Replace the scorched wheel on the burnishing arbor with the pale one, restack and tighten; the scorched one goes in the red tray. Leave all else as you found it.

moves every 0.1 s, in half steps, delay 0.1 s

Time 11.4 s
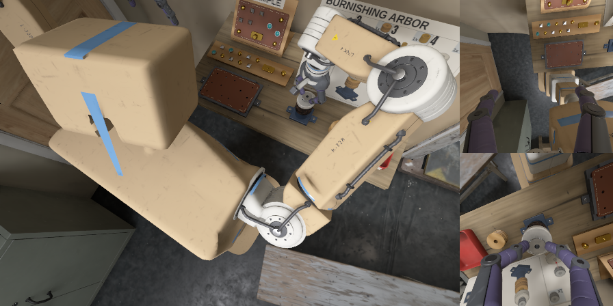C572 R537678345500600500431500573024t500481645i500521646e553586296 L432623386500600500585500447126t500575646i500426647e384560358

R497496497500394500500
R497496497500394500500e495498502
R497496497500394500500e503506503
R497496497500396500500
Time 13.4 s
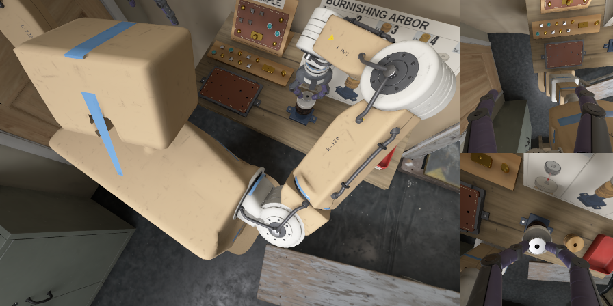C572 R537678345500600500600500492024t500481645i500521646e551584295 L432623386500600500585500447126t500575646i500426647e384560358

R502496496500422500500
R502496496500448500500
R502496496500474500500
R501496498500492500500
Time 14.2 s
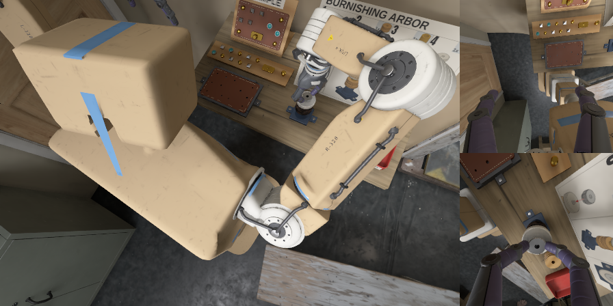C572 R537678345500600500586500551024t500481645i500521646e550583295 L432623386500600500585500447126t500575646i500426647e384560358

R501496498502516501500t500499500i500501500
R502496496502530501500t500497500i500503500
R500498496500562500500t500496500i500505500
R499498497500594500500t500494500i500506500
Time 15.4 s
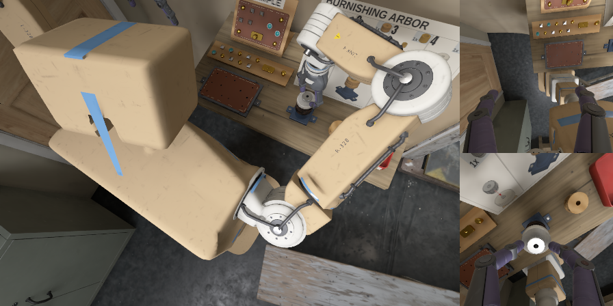C572 R537678345500600500531500405040t500471646i500528646e556590296 L432623386500600500585500447126t500575646i500426647e384560358

R499498497500614500500e498502504
R499496497500612500500
R499498497500612500500e498502504
R499498497500612500500
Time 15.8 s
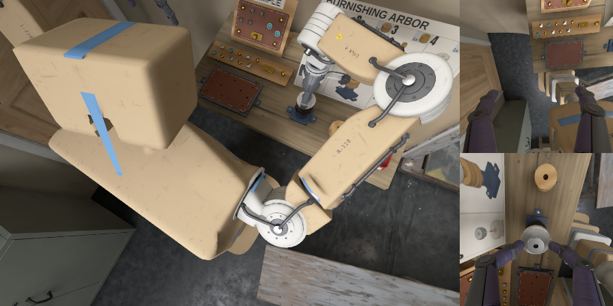C572 R537678345500600500450500413040t500471646i500528646e557591296 L432623386500600500585500447126t500575646i500426647e384560358

R499496497500610500500e497498503
R499498497500614500500e495498502
R499498497500612500500
R499498497500612500500e498502504
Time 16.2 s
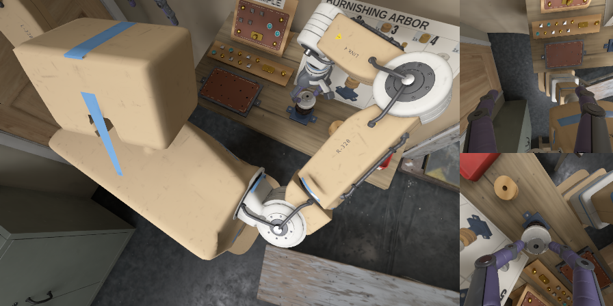C572 R537678345500600500403500476040t500471646i500528646e557591296 L432623386500600500584500447126t500575646i500426647e384560358

R499498497500614500500
R499498497500614500500e497498503
R499498497500612500500e497498501
R499496497500614500500e499502502
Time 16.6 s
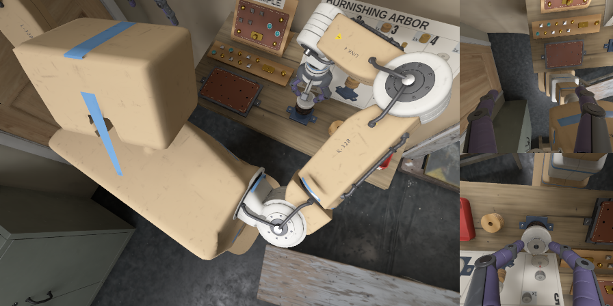C572 R537678345500600500417500556040t500471646i500528646e557591296 L432623386500600500584500446126t500575646i500426647e384560358

R499498497500612500500e499500502
R501498498502614501500
R499496497502612501500e500502500
R499498497500604500500t500505500i500495500e497498501
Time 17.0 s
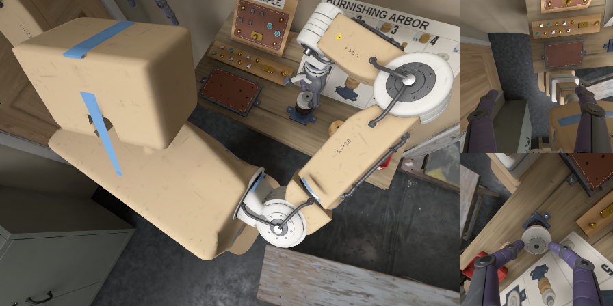C572 R537678345500600500486500599040t500471646i500528646e557592296 L432623386500600500584500447126t500575646i500426647e384560358

R499498497500576500500
R499498497500546500500t500505500
R499498497500524500500t500505500i500495500
R499498497500510500500t500505500i500495500
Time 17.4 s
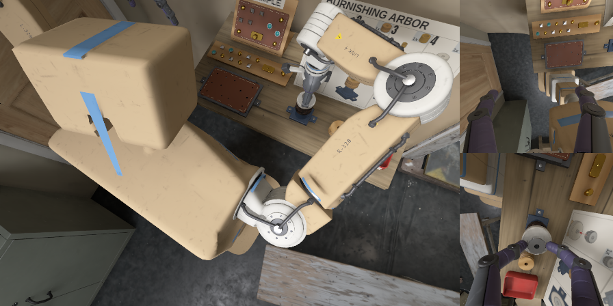C572 R537678345500600500534500594031t500477646i500524646e557592297 L432623386500600500585500447126t500575646i500426647e384560358

R499498497500498500500t500505500i500500501
R499498497500488500500t500505498i500492497
R501498498500470500500t500511496i500482494
R501498498500450500500t500516493i500475489
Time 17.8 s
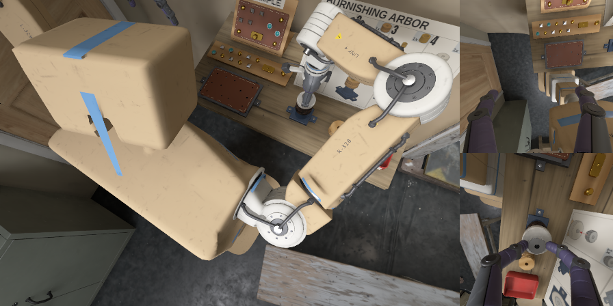C572 R537678345500600500530500595027t500479646i500523647e557592297 L432623386500600500585500447126t500575646i500426647e384560358

R499496497500424500500i500476491e490486498
R499496497500402500500t500517493i500476490
R499496497502392501500
R499496497502386501500e488482497
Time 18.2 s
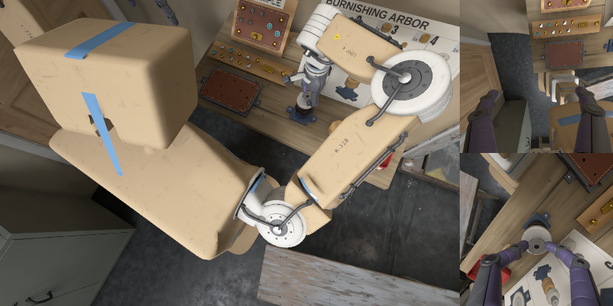C572 R537678345500600500472500596025t500480646i500521646e556590296 L432623386500600500585500447126t500575646i500426647e384560358

R499496497500386500500
R499496497500386500500
R499496497500388500500
R499496497500386500500e482482501
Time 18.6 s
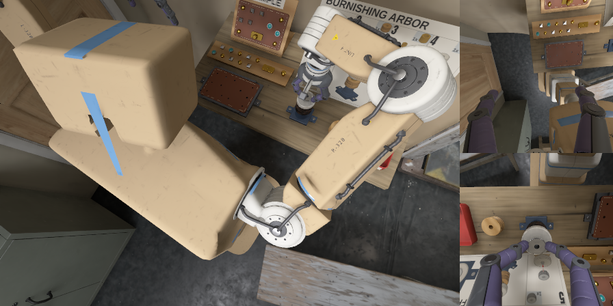C572 R537678345499600500410500544025t500480646i500521646e554586295 L432623386500600500585500447126t500575646i500426647e384560358

R497496497500386500500e488492503
R497496497500388500500
R497496497500390500500e500504504
R497496497500388500500
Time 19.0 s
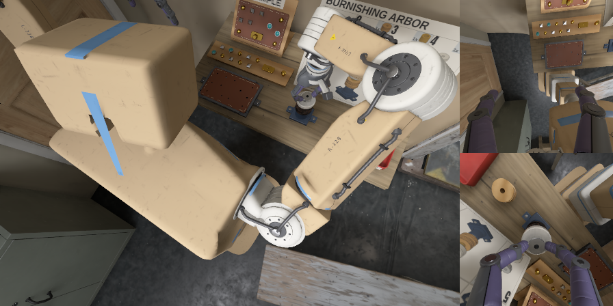C572 R537678345500600500407500464025t500479646i500521646e552584295 L432623386500600500585500447126t500575646i500426647e384560358

R497496497500386500500e498502504
R497496497500388500500
R497496497500386500500e501504503
R498496495500388500500
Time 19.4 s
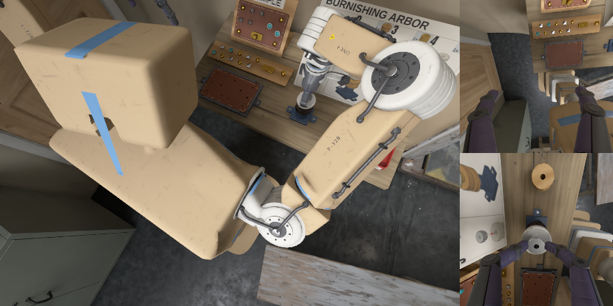C572 R537678345500600499464499407025t500479646i500521646e551584295 L432623386500600500584500447126t500575646i500426647e384560358

R500496496500388500500
R498496495500388500500e501502503
R498496495500388500500
R500496496500388500500e504506502
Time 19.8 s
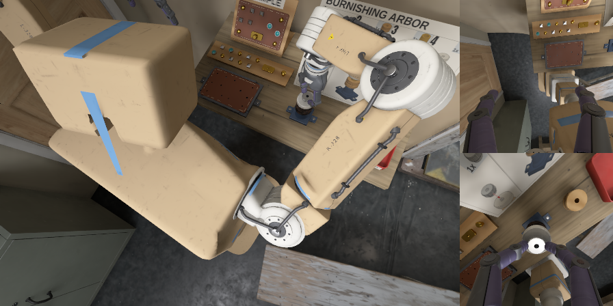C572 R537678345500600500543500410025t500479646i500521646e551583295 L432623386500600500585500447126t500575646i500426647e384560358

R500496496500386500500
R500496496500390500500e504506502
R500496496500388500500
R500496496500386500500e501502503
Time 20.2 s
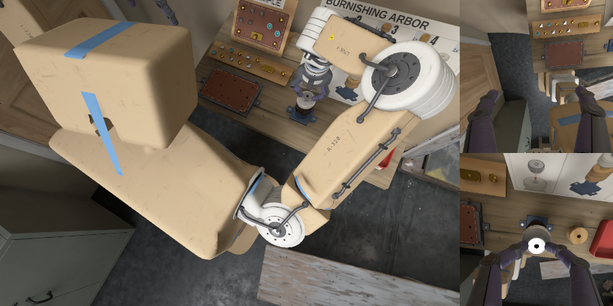C572 R537678345500600500596500470025t500479646i500521646e551584295 L432623386500600500585500447126t500575646i500426647e384560358

R500496496500386500500
R500496496500392500500
R500496496500416500500
R499496497500444500500
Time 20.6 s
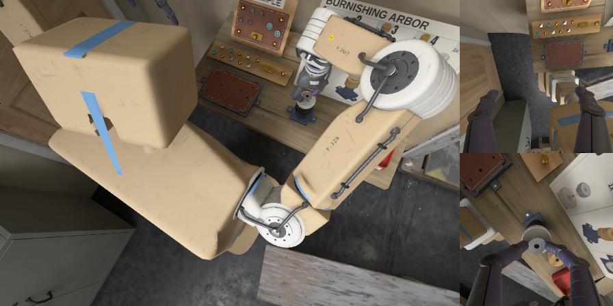C572 R537678345500600500588500547025t500479646i500521646e551583295 L432623386500600500585500447126t500575646i500426647e384560358

R499496497500472500500
hold
hold
R500496496500504500500t500513496i500482494
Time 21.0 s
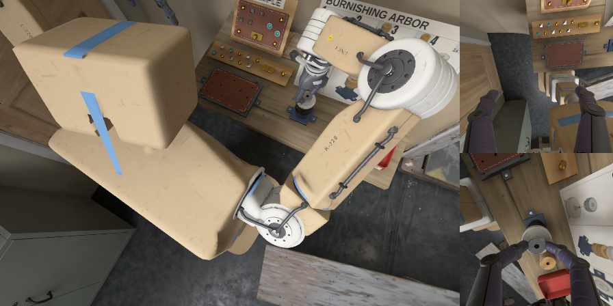C572 R537678345500600500578500562025t500479646i500521646e550582295 L432623386500600500585500447126t500575646i500426647e384560358

R500496496500508500500t500504499i500494499
R499496497500516500500t500499500i500501500
R501496498500528500500t500497500i500503500
R501498498500560500500t500495500i500504500
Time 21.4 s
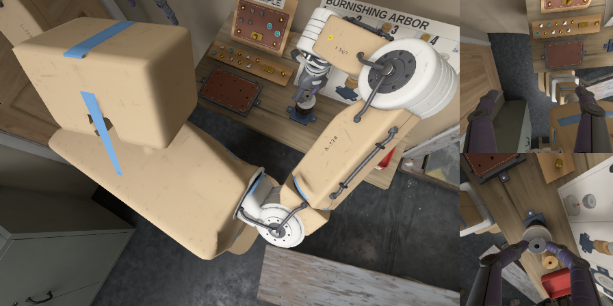C572 R537677345500600500583500555028t500478646i500523647e550582295 L432623386500600500585500447126t500575646i500426647e384560358

R502498496500590500500t500493500i500505500
R499498497500604500500t500495500i500504500
R499498497500606500500i500502500
R499498497500606500500
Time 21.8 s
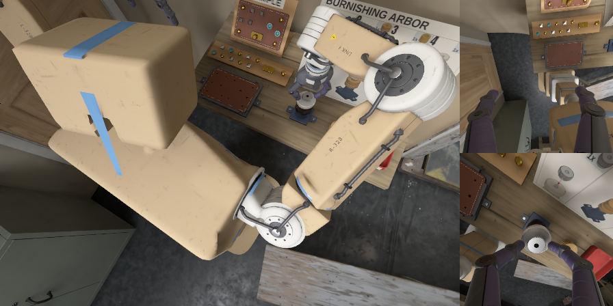C572 R537677345500600500600500494039t500472646i500528647e552585295 L432623386500600500585500447126t500575646i500426647e384560358

R499498497500608500500
R499498497501606498500
R499498497501606498500
R499498497500606500500e505512504
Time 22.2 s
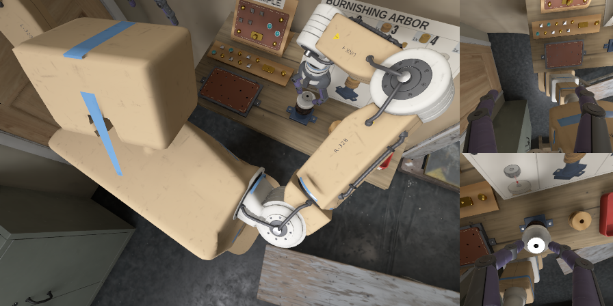C572 R537677345500600500567500425040t500471646i500528647e555588296 L432623386500600500585500447126t500575646i500426647e384560358

R499498497500608500500
R499498497500606500500
R499498497500608500500e500504504
R499498497500606500500
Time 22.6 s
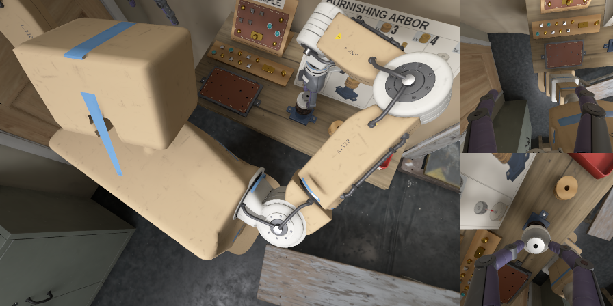C572 R537678345500600500494500400040t500471646i500528647e557591296 L432623386500600500585500447126t500575646i500426647e384560358

R499496497500606500500e498502504
R499498497500608500500e495498502
R499498497500608500500
R499496497500606500500e497500503
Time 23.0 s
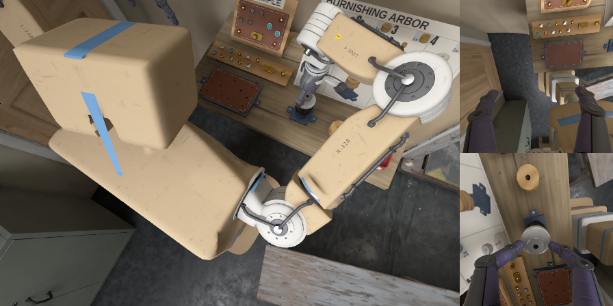C572 R537678345500600500425500434040t500471646i500528647e557591296 L432623386500600500584500447126t500575646i500426647e384560358

R501498498500604500500
R498498499500604500500e499502502
R499498497500606500500e497496501
R499496497500608500500
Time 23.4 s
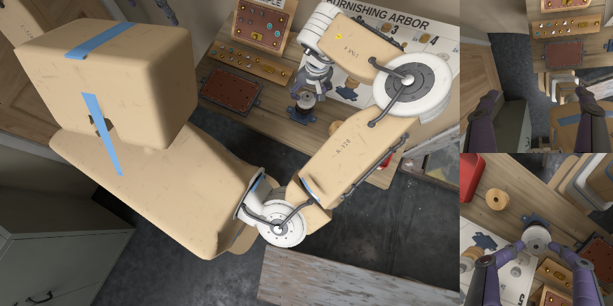C572 R537678345500600500400500505040t500471646i500528647e557591296 L432623386500600500585500447126t500575646i500426647e384560358

R499498497500606500500e501504503
R499498497500606500500e497500501
R499498497500608500500
R499496497502608501500e500500500
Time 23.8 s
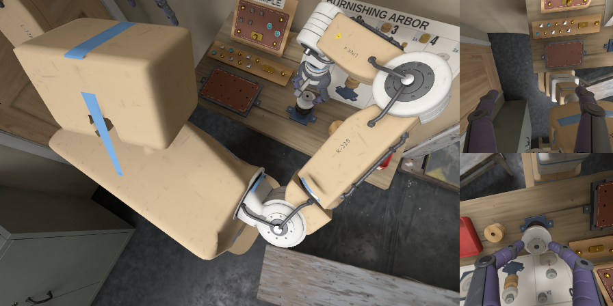C572 R537677345500600500432500574040t500471646i500528647e557591296 L432623386500600500584500447126t500575646i500426647e384560358

R501498498500608500500
R499498497500606500500e501504503
R499498497500602500500t500505500i500495500e497498501
R499498497500574500500
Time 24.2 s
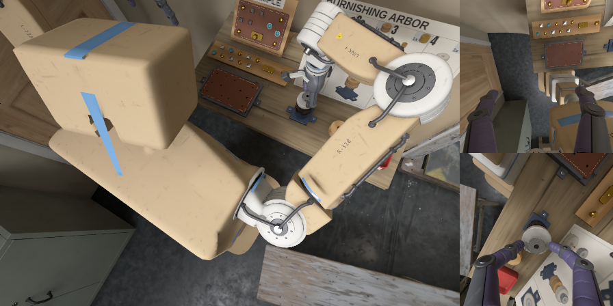C572 R537678345500600500505500600040t500471646i500528647e557592297 L432623386500600500584500447126t500575646i500426647e384560358

R499498497500544500500t500505500i500495500
R499498497500522500500t500505500i500495500
R502496496500510500500t500505500i500498500
R499498497500500500500t500502500i500499500
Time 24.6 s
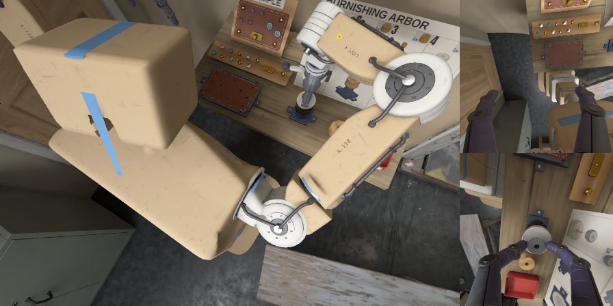C572 R537678345500600500534500594029t500477646i500523647e557592297 L432623386500600500585500447126t500575646i500426647e384560358

R499498497502488501500t500505498i500490497
R499498497502470501500t500511496i500481493e494492499
R501498498500450500500t500516493i500474489
R499496497500422500500i500475490
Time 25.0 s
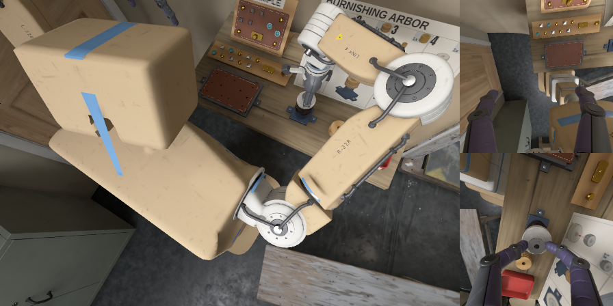C572 R537678345500600500521500598026t500479646i500522646e557591296 L432623386500600500585500447126t500575646i500426647e384560358

R499496497500400500500t500516494
R499496497500390500500e487482499
R499496497500386500500
R499496497500388500500
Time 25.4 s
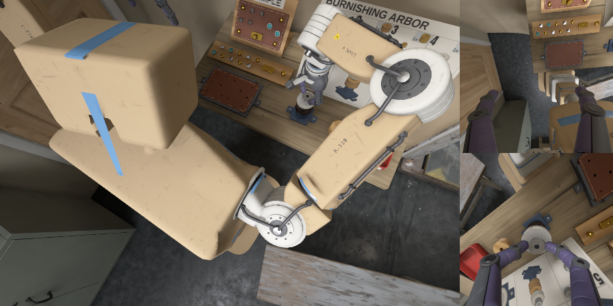C572 R537678345500600500451500587025t500479645i500521646e555588296 L432623386500600500585500447126t500575646i500426647e384560358

R499496497502388501500
R499496497502388501500e483482499
R499496497501386498500
R497496497501386498500e492496503
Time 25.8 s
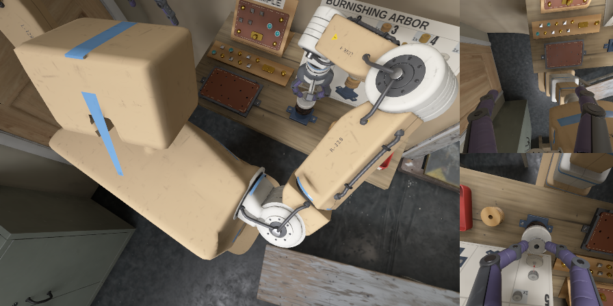C572 R537678345499600500403500522025t500479645i500521646e553585295 L432623386500600500584500447126t500575646i500426647e384560358

R497496497500388500500
R499496497500386500500e503504503
R499496497500388500500
R499496497500390500500e498502504
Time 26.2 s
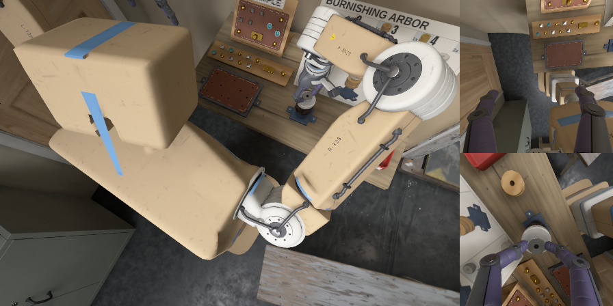C572 R537678345500600500417500444025t500479646i500521646e552584295 L432623386500600500585500447126t500575646i500426647e384560358

R499496497500388500500
R499496497500388500500e501504503
R497496497500386500500
R500496496500388500500e501504503
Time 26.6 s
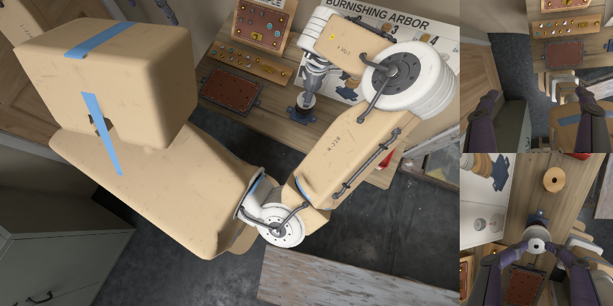C572 R537677345500600500485500401025t500479646i500521646e551584295 L432623386500600500585500447126t500575646i500426647e384560358

R500496496500388500500
R500496496500386500500e499502502
R498496495500388500500
R500496496500386500500e501504503
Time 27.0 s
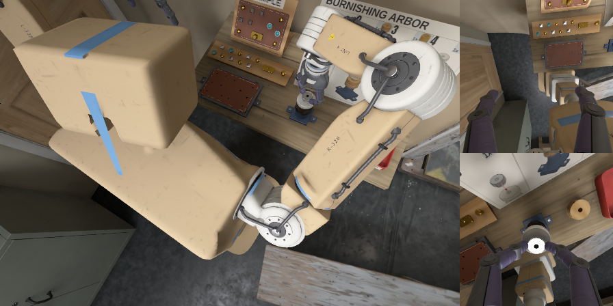C572 R537677345500600500562500422025t500479646i500521646e551583295 L432623386500600500585500447126t500575646i500426647e384560358

R500496496500386500500
R500496496500388500500e504504502
R500496496500388500500
R500496496500390500500
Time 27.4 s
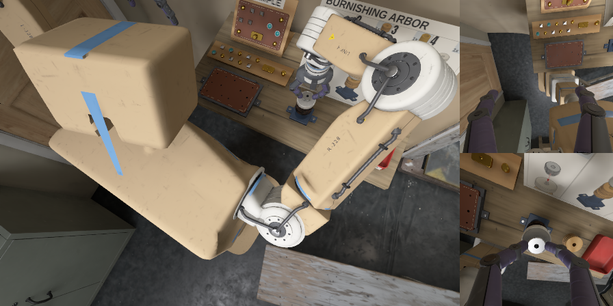C572 R537677345500600500600500493025t500479646i500521646e551583295 L432623386500600500585500447126t500575646i500426647e384560358

R500496496500392500500
R499496497500418500500
R499496497500444500500
R500496496500472500500
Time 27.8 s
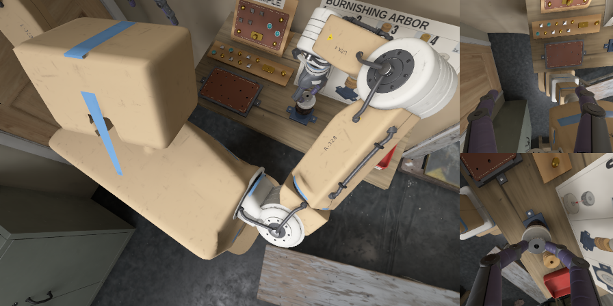C572 R537677345500600500582500557025t500479646i500521646e549581295 L432623386500600500585500447126t500575646i500426647e384560358

hold
hold
R499496497500504500500t500512496i500482494
R499496497500510500500t500504499i500494499
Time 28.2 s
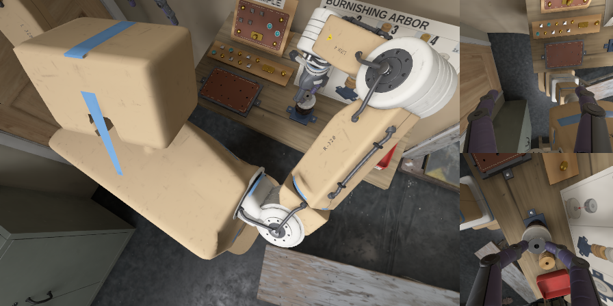C572 R537677345500600500577500564025t500479646i500521646e549581295 L432623386500600500585500447126t500575646i500426647e384560358

R500496496500518500500t500499500i500501500
R500496496502530501500t500497500i500503500
R501498498500560500500t500495500i500504500
R501498498500588500500t500494500i500505499
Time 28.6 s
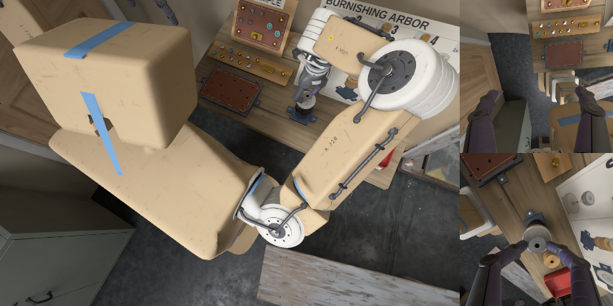C572 R537677344500600500587500549030t500477646i500524647e550581294 L432623386500600500585500447126t500575646i500426647e384560358

R501498498500604500500
R499498497500608500500i500502500
R499498497500606500500
R499498497501608498500
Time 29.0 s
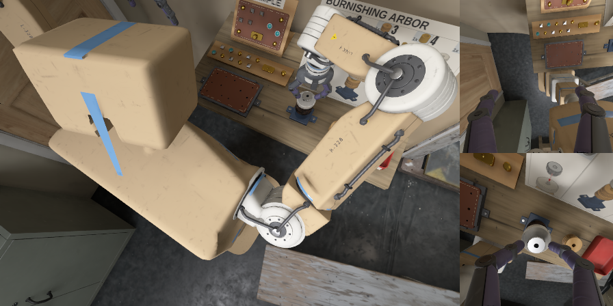C572 R537677345500600500597500476040t500472646i500528646e553585295 L432623386500600500585500447126t500575646i500426647e384560358

R499498497500606500500
R498498499500608500500
R500498500500606500500
R499498497500606500500
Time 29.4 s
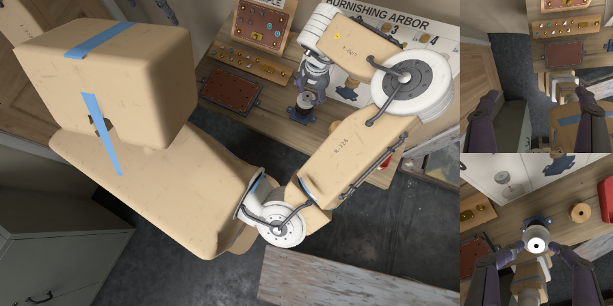C572 R537677345500600500552500414040t500472646i500528647e555589296 L432623386500600500585500447126t500575646i500426647e384560358

R500498496500608500500e504512506
R499498497498608499500e496502505
R499498497500608500500e494498504
R498496499500608500500
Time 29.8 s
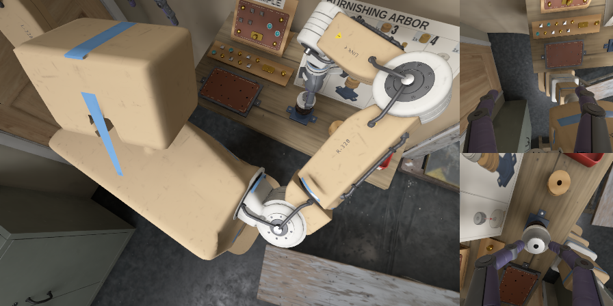C572 R537677345500600500476500403040t500472646i500528647e557591296 L432623386500600500584500447126t500575646i500426647e384560358

R501496498500608500500e498500504
R501498498500608500500
R499498497500608500500e497500503
R499498497500606500500e497500503
